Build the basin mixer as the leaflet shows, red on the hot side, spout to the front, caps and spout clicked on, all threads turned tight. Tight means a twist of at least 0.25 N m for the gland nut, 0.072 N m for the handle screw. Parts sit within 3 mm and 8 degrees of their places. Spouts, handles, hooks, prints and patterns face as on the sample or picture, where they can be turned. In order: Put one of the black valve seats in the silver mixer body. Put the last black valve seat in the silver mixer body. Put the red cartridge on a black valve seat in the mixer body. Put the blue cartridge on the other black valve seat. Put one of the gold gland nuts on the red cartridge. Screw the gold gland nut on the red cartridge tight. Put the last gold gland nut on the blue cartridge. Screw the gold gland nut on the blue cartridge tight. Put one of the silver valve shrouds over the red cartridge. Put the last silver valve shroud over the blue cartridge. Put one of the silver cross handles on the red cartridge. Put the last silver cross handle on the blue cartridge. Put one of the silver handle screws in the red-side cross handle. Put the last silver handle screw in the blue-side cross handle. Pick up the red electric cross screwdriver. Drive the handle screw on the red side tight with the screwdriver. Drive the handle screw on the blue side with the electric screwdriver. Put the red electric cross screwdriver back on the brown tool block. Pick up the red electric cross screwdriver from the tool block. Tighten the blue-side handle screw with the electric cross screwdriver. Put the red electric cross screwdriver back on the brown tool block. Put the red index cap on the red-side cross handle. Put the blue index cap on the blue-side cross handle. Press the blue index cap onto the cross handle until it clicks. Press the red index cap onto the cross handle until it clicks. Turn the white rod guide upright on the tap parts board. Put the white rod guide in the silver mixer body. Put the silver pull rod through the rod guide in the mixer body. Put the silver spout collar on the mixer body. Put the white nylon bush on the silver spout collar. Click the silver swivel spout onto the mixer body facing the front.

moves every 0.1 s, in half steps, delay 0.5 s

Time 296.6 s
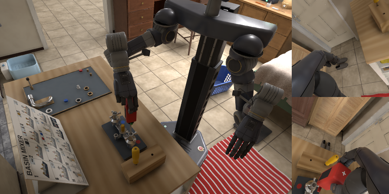C543 R489637382500600500530500405035t516521624i524571625m507571625r490543556l478542551e467634465 L596670362500600500564500577096t515512623i521394624m504394625r487393622l472396602e633686410

hold
hold
hold
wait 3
Rt506541484m498479491
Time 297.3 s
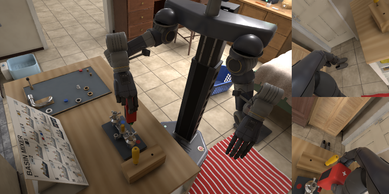C543 R489637382500600500530499405035t515521624i524571625m507572625r490543556l478542551e467634465 L596670362500600500564500577096t515512623i521394624m504394625r487393622l472396602e633686410

hold
hold
hold
hold
hold
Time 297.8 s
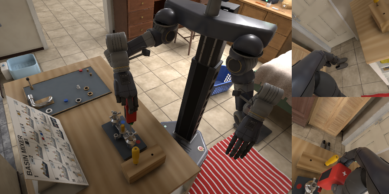C543 R489637382500600500530499405035t514521624i524571625m507572626r490543556l478542551e467634464 L596670362500600500564500577096t515512623i521394624m504394625r487393622l472396602e633686410

hold
hold
hold
R501502504
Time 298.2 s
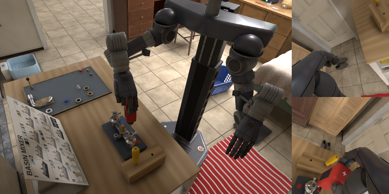C543 R489637382500600500530500405035t515521624i524571625m504571625r490543556l478542551e467634464 L596670362500600500564500577096t515512623i521394624m504394625r487393622l472396602e633686410

hold
hold
hold
hold
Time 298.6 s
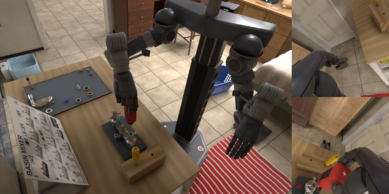C543 R489637382500600500530500405035t515521624i524571625m504571625r490543556l478542551e467634464 L596670362500600500564500577096t515512623i521394624m504394625r487393622l472396602e633686410

hold
hold
hold
hold
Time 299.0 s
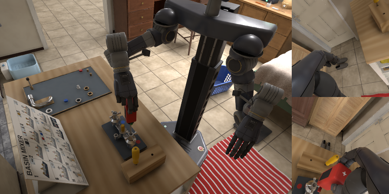C543 R489637382500600500530500405035t515521624i524571625m504571625r490543556l478542551e467635465 L596670362500600500564500577096t515512623i521394624m504394625r487393622l472396602e633686410

hold
hold
hold
hold
